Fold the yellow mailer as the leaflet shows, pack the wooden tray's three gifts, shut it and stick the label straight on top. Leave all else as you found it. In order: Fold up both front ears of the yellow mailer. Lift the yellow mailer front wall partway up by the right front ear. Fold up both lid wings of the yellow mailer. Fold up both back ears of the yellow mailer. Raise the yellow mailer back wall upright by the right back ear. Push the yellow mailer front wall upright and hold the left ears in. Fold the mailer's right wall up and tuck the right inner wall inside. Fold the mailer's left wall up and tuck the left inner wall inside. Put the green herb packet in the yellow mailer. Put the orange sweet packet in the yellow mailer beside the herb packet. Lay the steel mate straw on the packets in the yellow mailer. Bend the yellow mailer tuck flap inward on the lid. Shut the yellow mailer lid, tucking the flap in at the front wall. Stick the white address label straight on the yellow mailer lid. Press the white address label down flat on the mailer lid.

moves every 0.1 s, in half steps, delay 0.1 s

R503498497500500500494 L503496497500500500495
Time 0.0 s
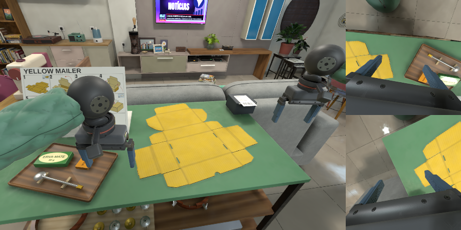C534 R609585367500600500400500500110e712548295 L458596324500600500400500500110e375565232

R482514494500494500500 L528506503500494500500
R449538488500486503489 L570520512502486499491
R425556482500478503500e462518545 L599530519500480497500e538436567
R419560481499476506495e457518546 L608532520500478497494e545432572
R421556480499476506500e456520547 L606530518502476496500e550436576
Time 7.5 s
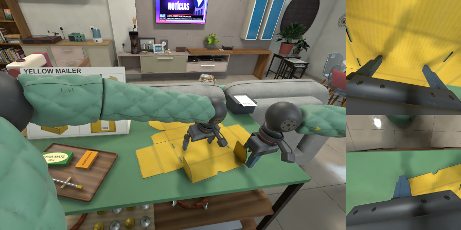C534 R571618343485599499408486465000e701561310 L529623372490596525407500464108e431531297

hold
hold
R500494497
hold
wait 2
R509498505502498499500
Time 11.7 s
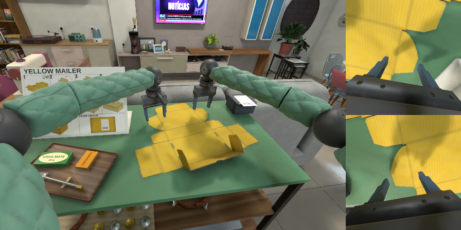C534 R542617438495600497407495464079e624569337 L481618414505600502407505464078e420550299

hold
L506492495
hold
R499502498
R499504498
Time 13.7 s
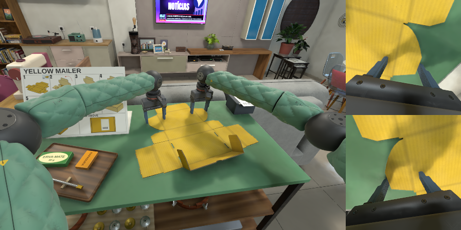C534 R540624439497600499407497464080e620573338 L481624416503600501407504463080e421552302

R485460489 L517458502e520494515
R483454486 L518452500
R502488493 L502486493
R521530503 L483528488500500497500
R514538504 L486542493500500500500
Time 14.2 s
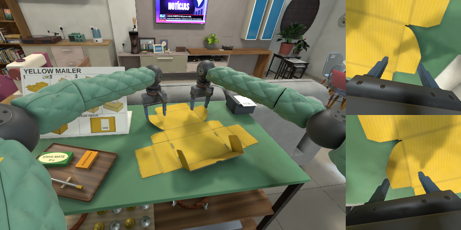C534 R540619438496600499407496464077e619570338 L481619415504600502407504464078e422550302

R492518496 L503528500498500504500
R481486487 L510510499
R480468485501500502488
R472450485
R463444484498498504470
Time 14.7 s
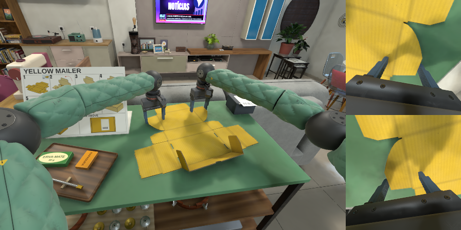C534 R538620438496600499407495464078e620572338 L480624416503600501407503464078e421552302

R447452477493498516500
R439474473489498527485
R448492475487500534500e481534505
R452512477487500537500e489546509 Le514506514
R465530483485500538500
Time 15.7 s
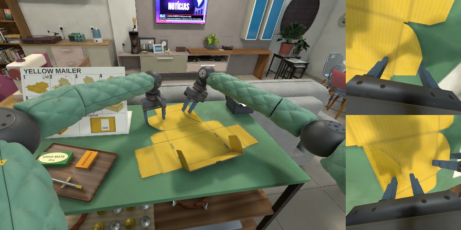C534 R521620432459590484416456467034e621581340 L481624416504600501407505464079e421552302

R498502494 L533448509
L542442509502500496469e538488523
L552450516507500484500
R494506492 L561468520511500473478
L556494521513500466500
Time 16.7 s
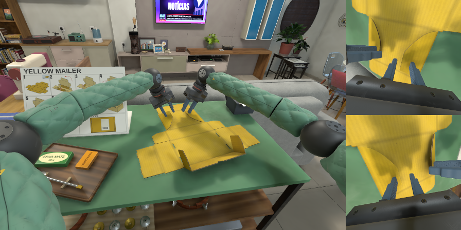C534 R521619431460590484416457467033e621581340 L499618423539591515415542467034e418560303

R513484500504500489500 L496488495496500511500
R524462504509500477510 L484458490491500523509
R529448507513500471500 L476444486490500529500
R534446506511500473500 L473446483490500529500e543458517
R547454513511500475497 L455454477491500526500e528468508
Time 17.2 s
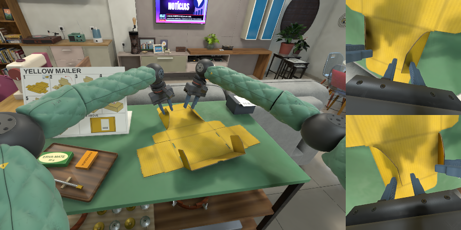C534 R524613433474596490411472465043e618574338 L496613422526596510411528465034e421556303

R568462516509500480514 L442460468491500520523e508476494
R574474485506500485500 L457472442493500516500e486486480
R570478450505500488540 L486478418496500514540e477482470
R571484425505500488523 L502482399496500514537e473480465
R568490422505500488509 L506488398495500512521e475486466
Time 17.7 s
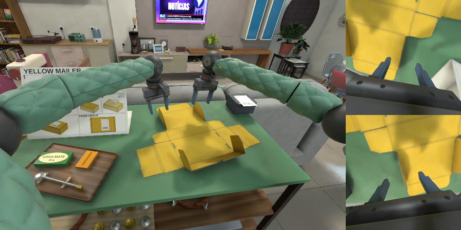C534 R541606429489599496407489464081e628564336 L487606408510599504407511464077e418546296

R559514427502500490500 L506514407496500508500e474502475
R550542435 L505544418497500505500e472516482
R541566443 L506564430e474524488
R534570451 L511566441e479526494
R522546466 L509542464
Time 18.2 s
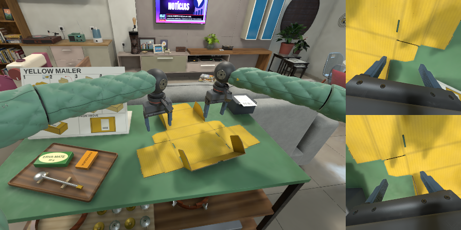C534 R554614412495600498407495464087e654562332 L488614386505600502407505464087e409545286

R510514484 L504512483
hold
hold
hold
hold
R503494497 L503496497
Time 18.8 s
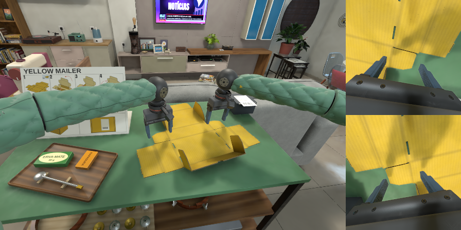C534 R556619409495600498407495464087e659565332 L489618383505600502407505464087e407547284

R506492498 L505494496
hold
hold
hold
R503510497 L504508499
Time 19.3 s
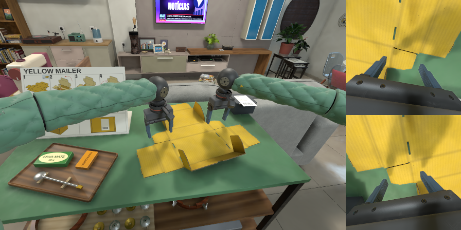C534 R557618409495600498407494464087e659564331 L489618383505600502407505464087e407547284

R506520495500502500500 L508520501
R509528495 L508528501500502500500
R506524495e492516506 L511526501
R495516491 L515514503
R484502490 L521502503
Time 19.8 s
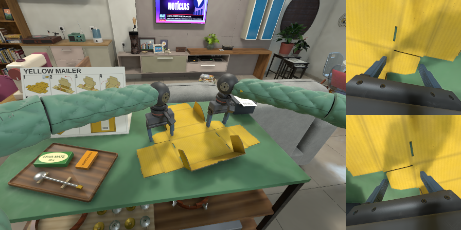C534 R557624409495600498407495465087e661567332 L491624384505600502407505465087e407549286

R485500492500500500500 L515500503
R489498493 L511496501
R489488493500500503500 L511486501
R491474492498500504497 L511472501502500496497e513492510
R484454490 L517454502e516488510
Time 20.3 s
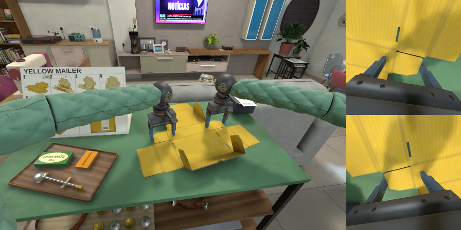C534 R556623409497600499406497465089e659565332 L492623385503600501407504464089e409548288

R483450488 L520448502
R501490494 L502488496
R522538505 L478538489
R515546506 L481552493500500500500
R495520497 L502530499498500504500e512510521
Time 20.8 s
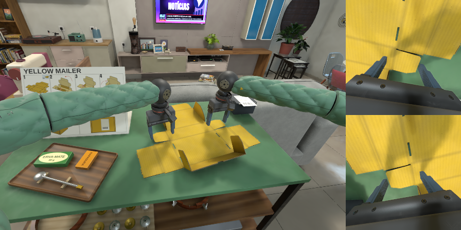C534 R558622409496600498406495465086e660565331 L490622384504600502407505464086e408548286

R480484488 L512506498e522496523
R480460485501500502485
R472440485
R460436484500500503464e460480505 L504502499
R445448478494500515500e465498508
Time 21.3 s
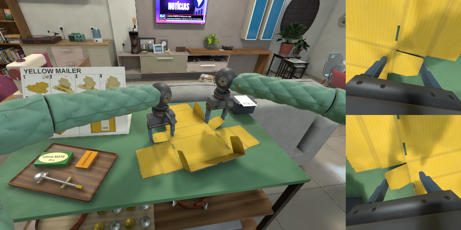C534 R553615407496600499406495465069e658563331 L491624384503600501407503464086e409548287

R438468476489500527476e481524511
R448498478487500534500 L504502499
R456522482488500536500
R470542486487500537500
R480546488487500534500
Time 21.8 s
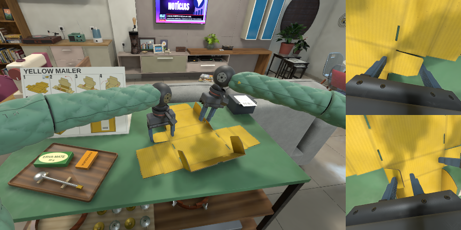C534 R539613402471595489411469467034e657568333 L491624384503600501407503464086e409548288

R489534493492500522500 L507498499502500499500
R492520494 L511490501502500496500
R495506494 L517474504
L524456506502500496485
L533440509502500499500
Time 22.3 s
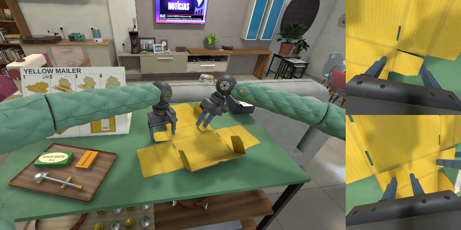C534 R537619401459590485416457468035e661579334 L493621385504600501407505464086e409548288

L543434511502500496470e535478523
L554444518506500485500
R497504497 L565464522511500473483
L556496521513500466500
L548524517515500464500
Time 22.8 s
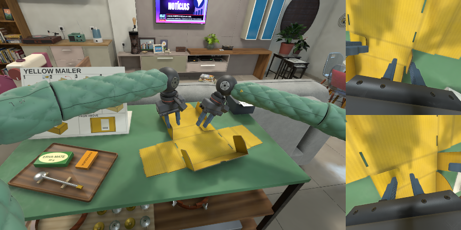C534 R537619401459590485416456468034e661579334 L505610389517598506408518465034e413545290

L535542510515500464500e472564507
L525546505513500466500e470562502
L517532502508500478500
R502500499502500499500 L511514501
R507478499504500489500 L503480497496500511500
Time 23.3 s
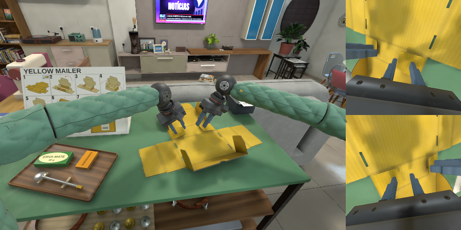C534 R536619401459590485416457468034e661579334 L512619392541590515416544468034e405557289

R513452500508500478510 L493452495492500525510
R521436503511500473500 L483436488490500529500
R535442507511500473500 L470440483490500529500e535454510
R555452516509500474490e481454493 L448452478492500525500e517464496
R570462528507500481480e491466492 L440462472494500521520e501476486
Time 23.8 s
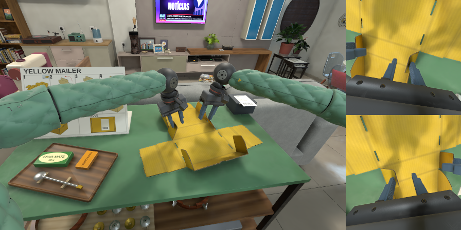C534 R541608402478597492409477466044e656567333 L507608390521597508409523466035e411547290

R554476536503500487500 L487476466500498518500e510478497
R525492539499500493478 L550488463508498519521e537466516
R509500542497500497500 L587496464514500520500e556458529
R509502545496500498493 L593496462515500518521e562456531
R507498543497500497500 L593494462515498518500e568454532
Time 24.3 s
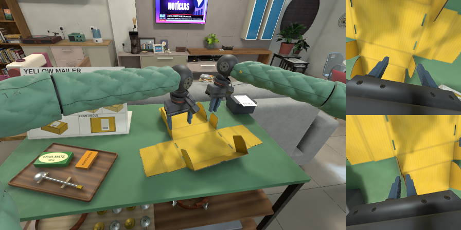C534 R551605413487599492407485466005e653561332 L513604381504599513407509465086e416538288

R504500539497500497495 L586500462514498517512e574456532
R501512533 L576524466513498515500
R499528521499500498500 L559552474509500511500
R498540510 L535580486505500506500
R493542501 L513586494e520532540
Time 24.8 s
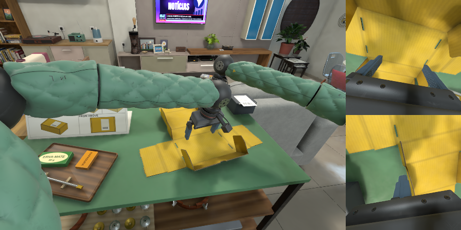C534 R551609422489599490407486466000e644564335 L531612374491597524406500465108e431527294

R493542495 L500570497e513530531
R494538492 L502538496
R499524493 L502514496
hold
hold
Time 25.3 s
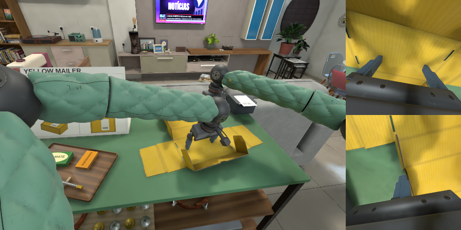C534 R549618421489599490407486466000e644569336 L532623373491596525406500465108e433530298

L502510499
R500498497 L502512499
R504498489 L500520497498500504500
R507500481500502500500 L499528498496500508500
R509500482 L499530498
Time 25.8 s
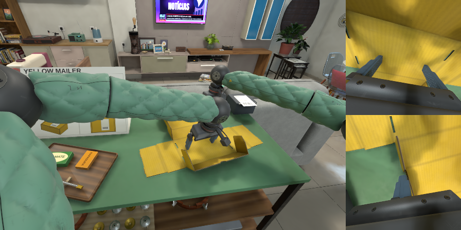C534 R550619420489599490407486466000e645569336 L532623373490596525406500465108e434531299

R507496486503502500500
R507480486512500505500 L497530497
R509460480523500509500
R514448470533500512500
R515450462536500515500
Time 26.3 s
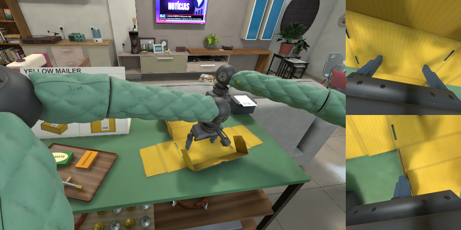C534 R551614416485599502407486465000e654567333 L532623373490596525406500465108e434531299

R517454455538498515500e588478465
R518464453537498513500e583484465
R519474448534500513500e581490463
R520486446534500513500e577500464
R520494446536500512500e576504463
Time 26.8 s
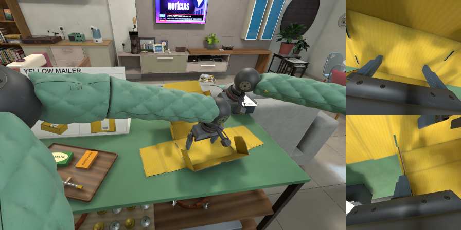C534 R555605405473590535409487461000e677560324 L532623373490596525406500465108e434531299

R520504449534500513500e568512466
R519512451534498513500
R517518455533498512500
R510522468522500508500
R506522482511500504500
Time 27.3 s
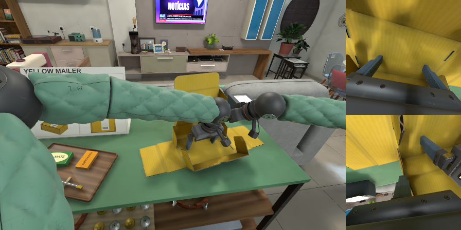C534 R560605393463570561410490457000e696562314 L532623373490596525406500465108e433531299

R502516493506500501500
hold
hold
hold
L510510499497502503500
L522488495498508501483
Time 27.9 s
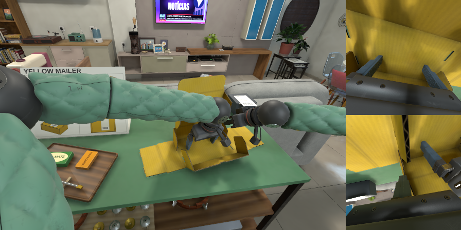C534 R560606391462567564411490456000e699564312 L532623373490596525406500465108e434531299

L519468479498532501500e495496494
R500504497 L501446460500554503473e465498474
L486438449501564504500e451506466
L483440449499566506482e450514468
L484446453498568504500e450520471
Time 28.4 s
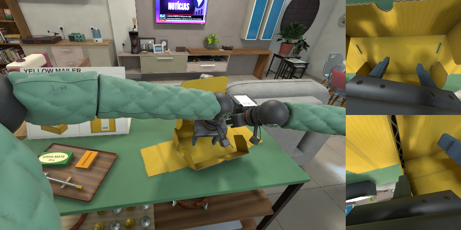C534 R561607391462567564411490456000e700564312 L534615367497596526400498497073e427531294

L484450459498566504487e451524473
L481460461498566501500e450532474
L478468464499566498489e445544475
L473474468501566494500e443552475
L472478469502566493489e444556476
